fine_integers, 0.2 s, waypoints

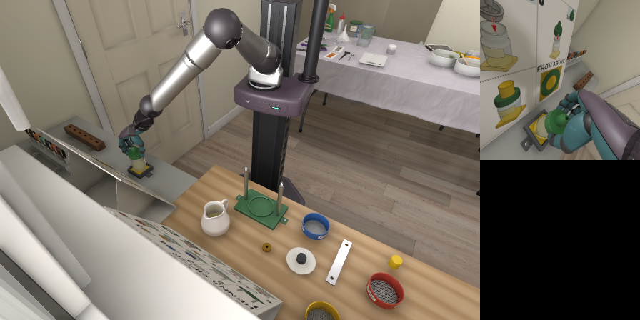R 476 -361 96, 0 1 -100, 18 -98 -1, 45, tips 17 17 124, 22 76 125, 4 76 125, -13 70 122, -28 73 109. Base. Camera 1053 342 771, -69 -31 -66, -41 91 0
47613,-36129,9636,-31148,-2816,21,4467,1681,1663,12437,2160,7619,12507,381,7642,12496,-1269,7043,12186,-2755,7280,10934,0,0,0

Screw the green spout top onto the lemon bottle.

47769,-36150,9604,-30760,6306,54,2978,1933,5191,11419,2035,5605,12050,426,6485,12224,-1270,7038,12189,-2748,7266,10933,-6,-11,-4
